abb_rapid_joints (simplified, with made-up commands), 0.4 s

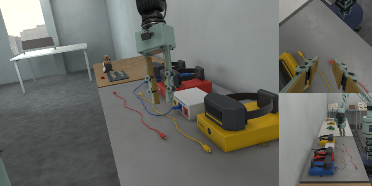R joints 47 50 107 -17 42 15, 423 -522 157, -34 9 -93, 71 68 -20, 44. Torso joints 226. Camera -330 -309 430, 94 -17 -30, -22 -97 -14
MoveAbsJ [47.3,49.9,107.1,-16.8,42.0,15.1], v10, fine, tool0;
g_MoveTo 44.2;
Set_torso [226.1];

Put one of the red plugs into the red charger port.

MoveAbsJ [43.7,52.6,104.7,-21.0,44.5,4.3], v80, fine, tool0;
g_MoveTo 39.2;
